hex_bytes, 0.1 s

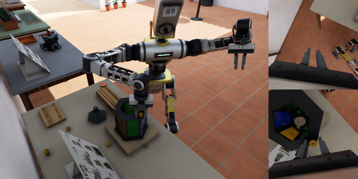R 24 655 626, 0 100 1, 100 0 1, 34. L 543 485 799, 5 92 -39, -79 27 55, 20. Base. Camera 873, -1 62 79, 100 1 0

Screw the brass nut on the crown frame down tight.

8008008008037FB5C0B03800800800800800800D07800800800
